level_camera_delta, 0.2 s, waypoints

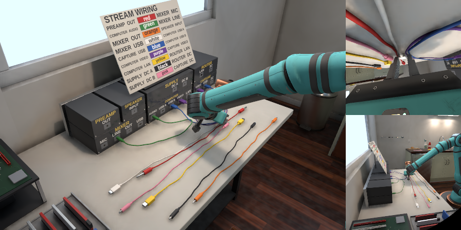R 213 658 957, 53 64 56, -73 0 69, 22. Camera 677, 0 56 83, 100 0 0

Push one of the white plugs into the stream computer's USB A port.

R500503499500500500480
